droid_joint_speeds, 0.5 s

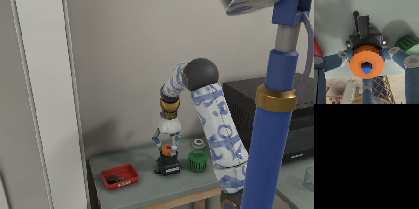R joints -1 27 -23 100 12 55 116, 504 -130 965, 0 0 -100, -79 -61 0, 50, tips 0 -33 145, 29 15 146, -28 18 146. Torso joints 528. Base. Camera -265 539 1622, 72 -56 -41, -62 -79 0

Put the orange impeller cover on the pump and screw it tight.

[-0.13, 0.02, -0.16, 0.01, 0.09, 0.00, 0.90, 0.75, 0.000, 0.000, 0.000, -0.006, 0.009, -0.001, -0.005, -0.006, 0.002, 0.000, 0.000, 0.000, 0.000]
